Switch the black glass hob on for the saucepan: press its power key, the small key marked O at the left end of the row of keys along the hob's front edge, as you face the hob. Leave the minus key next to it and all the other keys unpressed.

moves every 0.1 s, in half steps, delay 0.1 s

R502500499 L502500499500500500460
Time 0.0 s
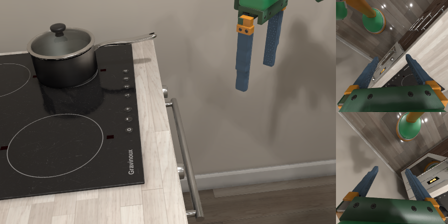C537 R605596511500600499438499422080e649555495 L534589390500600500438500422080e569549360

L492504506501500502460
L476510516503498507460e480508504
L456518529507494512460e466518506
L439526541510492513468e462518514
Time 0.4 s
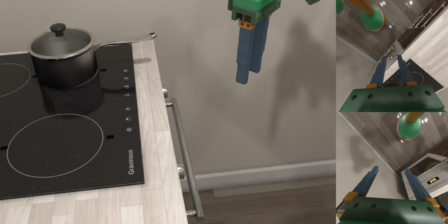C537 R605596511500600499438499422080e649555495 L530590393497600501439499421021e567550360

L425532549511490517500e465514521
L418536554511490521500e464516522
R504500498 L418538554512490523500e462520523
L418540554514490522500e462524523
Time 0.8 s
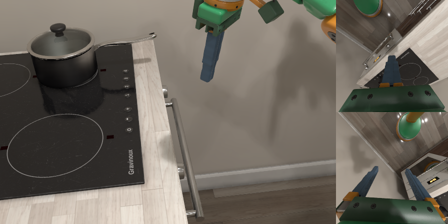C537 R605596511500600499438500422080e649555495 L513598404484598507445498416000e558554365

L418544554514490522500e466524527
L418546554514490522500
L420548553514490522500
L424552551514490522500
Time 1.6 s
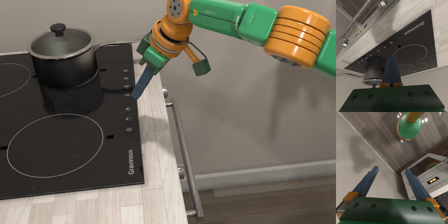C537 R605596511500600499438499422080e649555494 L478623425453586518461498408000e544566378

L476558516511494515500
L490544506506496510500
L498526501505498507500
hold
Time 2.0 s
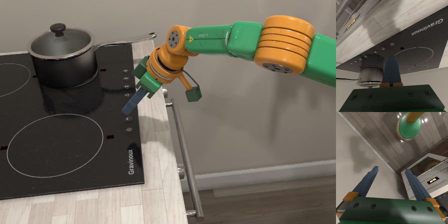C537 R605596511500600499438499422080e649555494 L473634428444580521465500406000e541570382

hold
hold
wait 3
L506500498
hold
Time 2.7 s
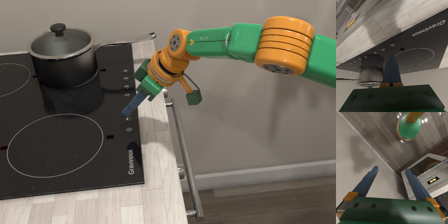C537 R605596511500600499438499422080e649555494 L473635428444580521465500406000e541571381

hold
L502502499
L499514498
L497528497
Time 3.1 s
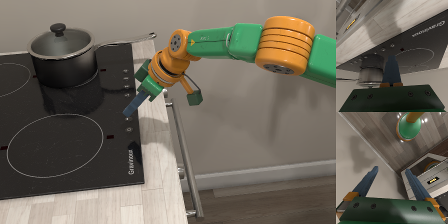C537 R605596511500600499438499422080e649555494 L473635428444580521465500406000e541571381

L495532498
L497530499
L499522498
L501514497
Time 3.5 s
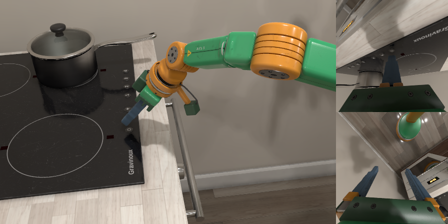C537 R605596511500600499438499422080e649555494 L471642428444580521465500406000e540574383

L504508498
L504506498
L504506498
L502508499
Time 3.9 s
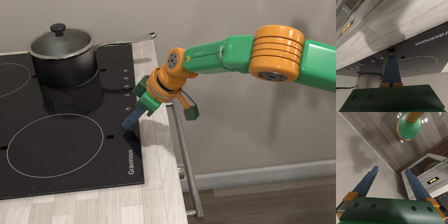C537 R605596511500600499438499422080e649555494 L471644428444580521465500406000e540575383

L502508499
L504506498
L504508498
L504510498
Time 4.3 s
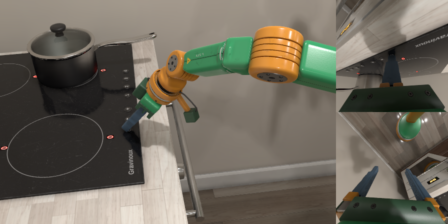C537 R605596511500600499438499422080e649555494 L471645428443579522465500406000e539576384

L504514498
hold
L504500498
L504480498
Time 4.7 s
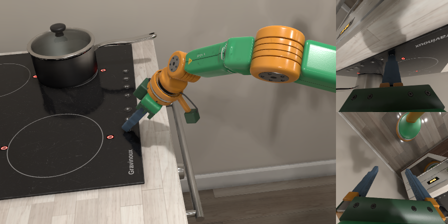C537 R606596511500600499438499422080e649555495 L471645428442579522465500406000e539576384

L502456499
L506446498
L506464498
L504488498
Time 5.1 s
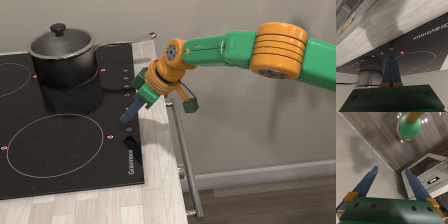C537 R605596511500600499438500422080e649555494 L471638428444580521465500406000e541573382

hold
hold
hold
L508468499500500500540
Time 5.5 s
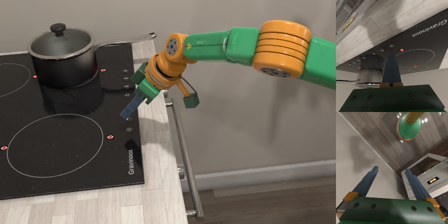C537 R605596511500600499438499422080e649555494 L471636428444580521465500406000e541572382

L514438498501500502540
L529428501500500500540
L540432503500498500540e516472482
L542448502498500501539e514478481
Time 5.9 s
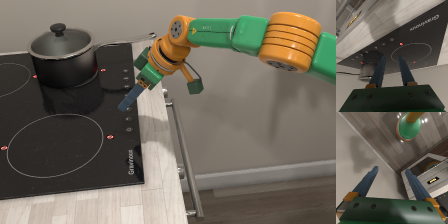C537 R605596511500600499438500422080e649555494 L474626428444580522465500406042e543567379

L538468502e509488485
L522486502
hold
hold
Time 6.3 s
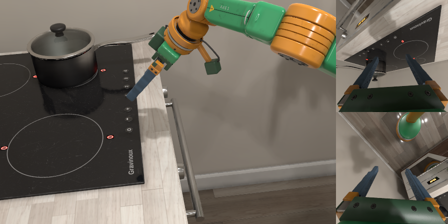C537 R605596511500600499438499422080e649555494 L481617429443580521465500406080e546564375

hold
hold
hold
hold
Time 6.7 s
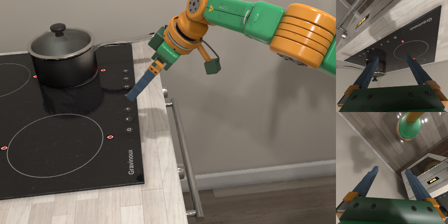C537 R605596511500600499438499422080e649555494 L481618429443580521465500406080e546564375

hold
hold
hold
hold
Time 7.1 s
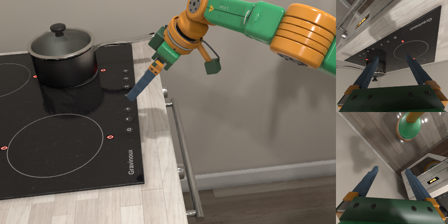C537 R605596511500600499438499422080e649555494 L481618429443580521465500406080e546564375

hold
hold
hold
hold
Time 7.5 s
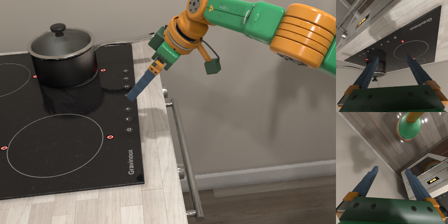C537 R605596511500600499438499422080e649555494 L481618429443580521465500406080e546564375

done
